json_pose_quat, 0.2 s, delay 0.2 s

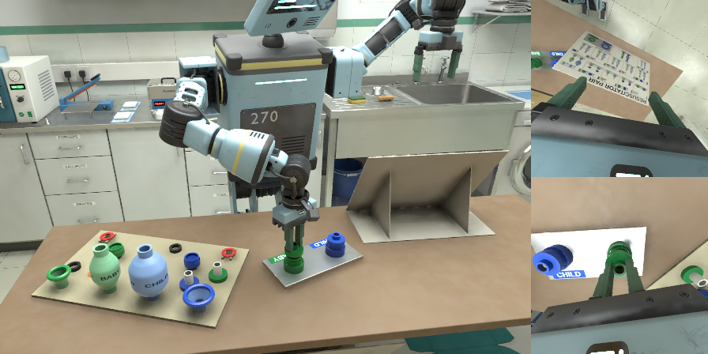R 502 -101 91, 0 0 -100, 37 -93 0, 22. L 339 391 463, 0 0 -100, 0 100 0, 110. Base. Camera 1298 -424 700, -86 27 -43, 30 95 -1
{"right": {"position": [0.502, -0.101, 0.091], "rotation": [0.000, -0.982, -0.187, -0.002], "gripper": 0.022}, "left": {"position": [0.339, 0.391, 0.463], "rotation": [0.001, 0.000, -1.000, -0.001], "gripper": 0.110}, "base": [0.000, 0.000, 0.000]}

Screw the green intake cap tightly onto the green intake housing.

{"right": {"position": [0.502, -0.101, 0.083], "gripper": 0.000}, "left": {"position": [0.339, 0.391, 0.464]}}
